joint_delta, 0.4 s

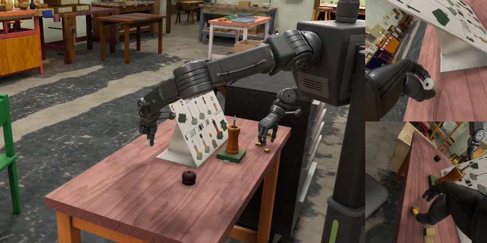R joints 36 42 -75 107 69 -48 -38, 354 -54 52, 0 0 -100, -2 100 0, 39, tips 12 13 104, 20 65 106, 5 65 105, -8 34 55, -18 33 50. L joints 41 75 -69 85 101 -27 -32, 486 431 104, 0 0 -100, -90 44 0, 26, tips 13 -20 104, 20 -57 105, 5 -59 105, -8 -33 49, -18 -33 44. Torso joints 877. Base. Camera -707 1139 690, 77 -54 -34, -57 -82 4

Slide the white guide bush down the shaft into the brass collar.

R501500500499501500499500t500501500i500500500m500500500r500500500l500500500 L454674535717649459304485t501487497i499506498m501506498r499498498l500498498 B500500500
